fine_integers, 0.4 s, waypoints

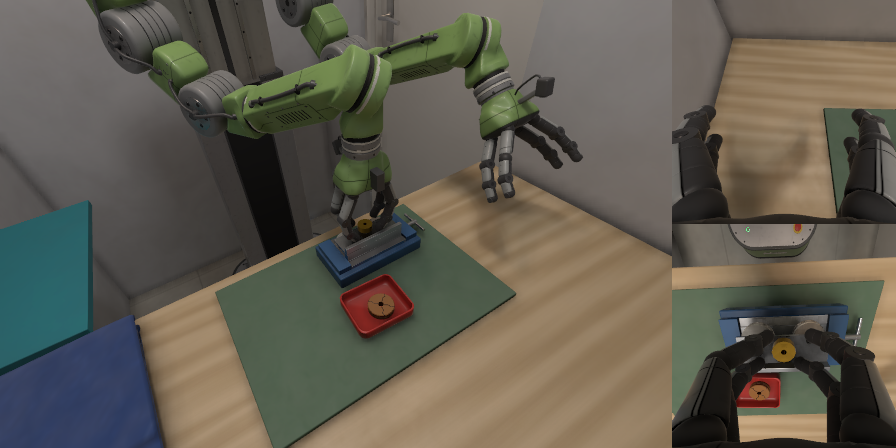R 491 47 81, 0 0 -100, 1 100 0, 34, tips 19 -18 147, 18 31 148, -18 19 147, -18 -32 148. L 624 304 148, 71 1 -70, 1 -100 0, 126, tips 18 82 142, 18 -82 142, -18 -82 142, -18 82 142. Base. Camera 887 -194 494, -68 31 -66, 49 87 -9
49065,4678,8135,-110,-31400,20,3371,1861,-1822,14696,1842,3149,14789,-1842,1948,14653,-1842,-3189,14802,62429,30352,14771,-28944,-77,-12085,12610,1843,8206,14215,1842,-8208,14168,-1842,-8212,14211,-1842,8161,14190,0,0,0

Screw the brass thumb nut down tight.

49094,4686,8085,-137,-31386,26,2081,1863,-1826,14694,1842,1844,14619,-1842,1810,14655,-1842,-1789,14702,62471,30349,14737,-28949,-76,-12073,12610,1843,8232,14157,1842,-8214,14161,-1842,-8120,14245,-1842,8127,14242,17,20,2
